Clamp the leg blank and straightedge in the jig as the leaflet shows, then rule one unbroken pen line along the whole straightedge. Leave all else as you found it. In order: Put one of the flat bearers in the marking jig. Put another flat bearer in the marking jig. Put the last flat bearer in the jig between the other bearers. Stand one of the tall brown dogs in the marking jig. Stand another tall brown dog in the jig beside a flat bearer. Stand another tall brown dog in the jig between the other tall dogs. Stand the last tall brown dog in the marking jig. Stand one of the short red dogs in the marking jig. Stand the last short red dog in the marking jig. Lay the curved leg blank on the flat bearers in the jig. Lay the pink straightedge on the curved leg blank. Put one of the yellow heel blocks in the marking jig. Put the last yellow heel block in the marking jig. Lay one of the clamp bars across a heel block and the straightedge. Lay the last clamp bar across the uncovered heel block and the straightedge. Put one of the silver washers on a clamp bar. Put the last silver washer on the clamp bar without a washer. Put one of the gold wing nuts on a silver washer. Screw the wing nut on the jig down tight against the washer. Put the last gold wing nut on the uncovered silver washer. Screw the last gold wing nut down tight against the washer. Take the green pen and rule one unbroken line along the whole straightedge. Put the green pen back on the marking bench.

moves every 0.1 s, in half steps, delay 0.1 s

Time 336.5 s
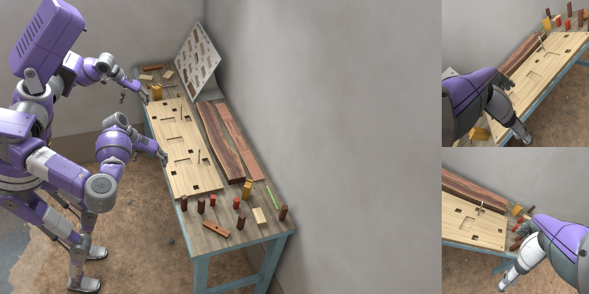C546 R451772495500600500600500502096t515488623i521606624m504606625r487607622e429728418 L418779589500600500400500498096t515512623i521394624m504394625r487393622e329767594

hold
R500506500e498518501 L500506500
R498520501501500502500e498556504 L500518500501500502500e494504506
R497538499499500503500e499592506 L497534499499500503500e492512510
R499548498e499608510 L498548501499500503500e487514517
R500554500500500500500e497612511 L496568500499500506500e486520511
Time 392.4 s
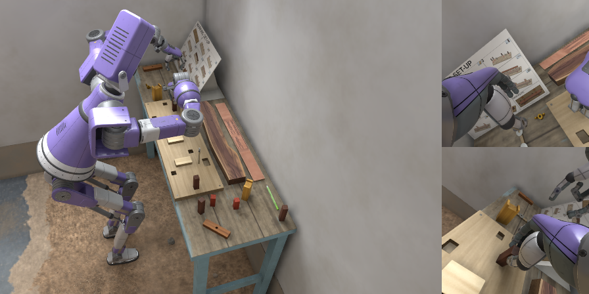C546 R460807631503600500461501592017t515529625i523561625m506560625r490543556e488760538 L458782668500600500406500466054t515488624i524419625m506419625r490460566e362751668

hold
Rt500519494i499493497m499490495 L500500500500498500500
R500500500t500507498i500497499m500496498 L499500498501498497500
Rt500499500i500501500m500501500
R500496500t500499500i500501500
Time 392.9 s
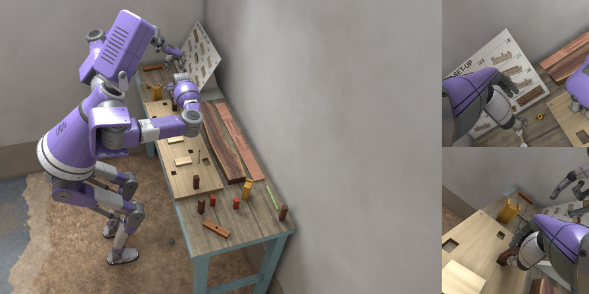C546 R460807631503600500461501592018t515528625i524561625m506561625r490543556e488760538 L458782667501600500406501466054t515488624i524419625m506419625r490460566e362751668

R502482499t500499500i500502500m500502500
R504462495500502500500t500498500i500502500m500502500
R514440484501510502500t500496500i500505500m500506500r500499501
R524426471502518503500t500491500i500510500m500511500r500498505e521458466
R539432453502528503500t500492500i500511500m500512500e528458443
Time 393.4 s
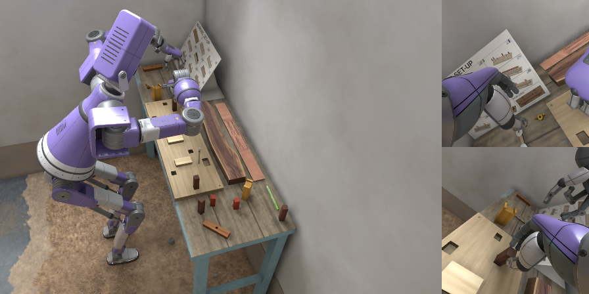C546 R461798629503600501465500594027t515524625i524566625m506566625r490542556e490755535 L458782668501600500406501466054t515488624i524419625m506419625r490460566e362751668

R549448439503536505500i500508500r500499505e531466427
R555470433502540508500r500499505
R557482432502542508500r500499505
R555494433501540506500
R554500434501540506500
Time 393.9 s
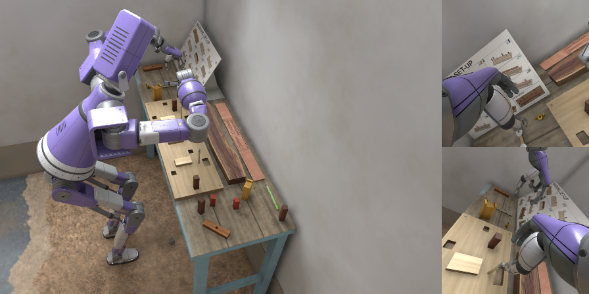C546 R474788614498600503498497600044t515517625i524576625m506577625r490540565e496751515 L458782667501600500406501466054t515488624i524419625m506419625r490460566e362751668

R557502432501542506500
R554500434503540505500e503498425
R555500433503540505500e500496423
R555500433503540505500
R555502433501540506500
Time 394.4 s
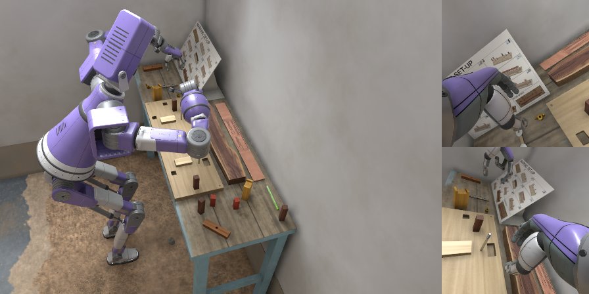C546 R488788596495600508534494594044t515517625i524576625m506577625r490540566e497751494 L458782668501600500406501466054t515488624i524419625m506419625r490460566e362751668

R554502434501538506500
R555500433501540506500
R555500433501542506500
R555500433502542508500e484496439
R554500434503540505500
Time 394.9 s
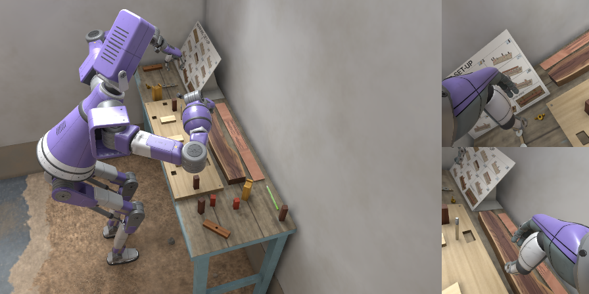C546 R502788579493599512565496576044t515517625i524576625m506577625r490540566e493752478 L458782667501600500406501466054t515488624i524419625m506419625r490460566e362751668

R555500433503540505500
R553500433501540506500
R555500433503540505500
R555500433503540505500
R553502433504540502500e480494463
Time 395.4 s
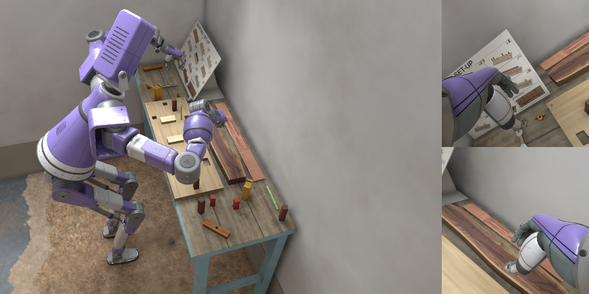C546 R516788562493598518588497548044t515517625i524576625m506577625r490540566e488752466 L458782667501600500406501466054t515488624i524419625m506419625r490460566e362751668

R553500433504540502500
R554500432504540500500
R554500432504540500500
R553500433505540497500
R551500434504540495500
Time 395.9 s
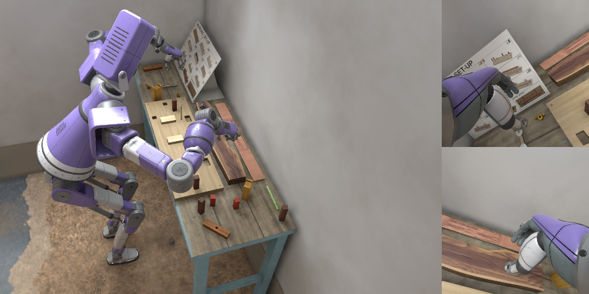C546 R529788545499597524599497514044t515517625i524576625m506577625r490540566e482752457 L458782667501600500406501466054t515488624i524419625m506419625r490460566e362751668

R551500434506540494500
R552500435506540494500e485494479
R552500435506540494500
R552500435506540494500
R550502436506540494500
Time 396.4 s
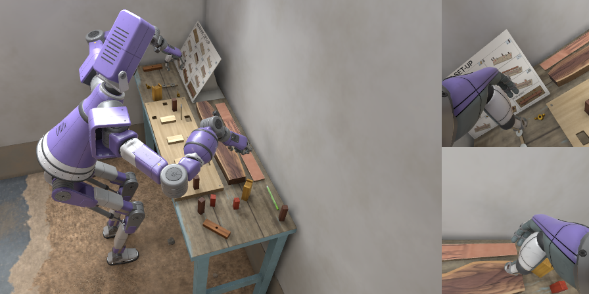C546 R543788528513595527597493478044t515517625i524576625m506577625r490540566e479752452 L458782667501600500406501466054t515488624i524419625m506419625r490460566e362751668

R550502436506540494500
R551500434504540495500
R550500436505540497500
R551500438507540496500
R551502438507540496500e508496509
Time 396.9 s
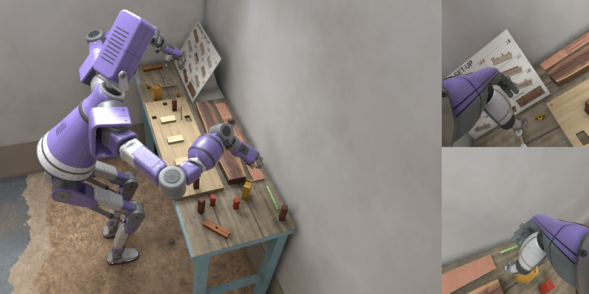C546 R557788511526593525583492445044t515517625i524576625m506577625r490540566e478753452 L458782667501600500406501466054t515488624i524419625m506419625r490460566e362751668

R550500436505538497500
R550500436504538495500
R551500438505540497500
R551500438507540496500
R551500438507540496500
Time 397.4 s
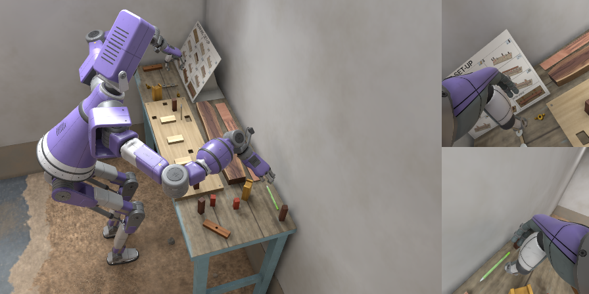C546 R570788494536591519558494419044t515517625i524576625m506577625r490540566e482753456 L458782667501600500406501466054t515488624i524419625m506419625r490460566e362751668

R552504435505540497500
R553508437506540499500
R552512440506540499500e527498547
R547522443505536497500e528498549
R539530453503530498500
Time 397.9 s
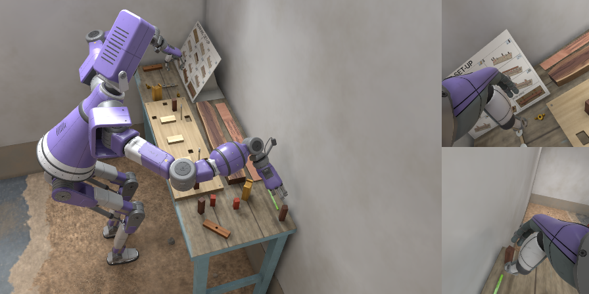C546 R584790477543590510526498404044t515517625i524576625m506577625r490540566e488754466 L458782667501600500406501466054t515488624i524419625m506419625r490460566e362751668

R527538467503520498500
R514534484502512499500
R504520495
hold
hold
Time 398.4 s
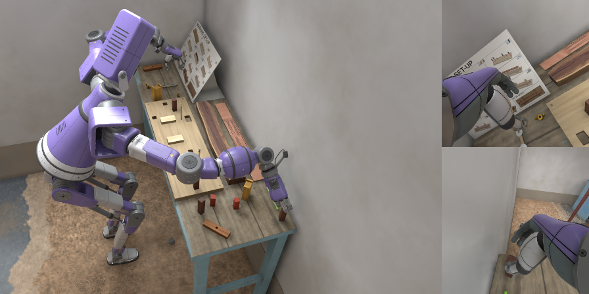C546 R588797471545589506513500401044t515517625i524576625m506577625r490540566e491756472 L458782667501600500406501466054t515488624i524419625m506419625r490460566e362751668

hold
R503502501500504500500t500506500i500495500m500495500
R504506500500508500500
R504518500500510500500i500495500m500495500
R502530499499510498500t501507499m500497499
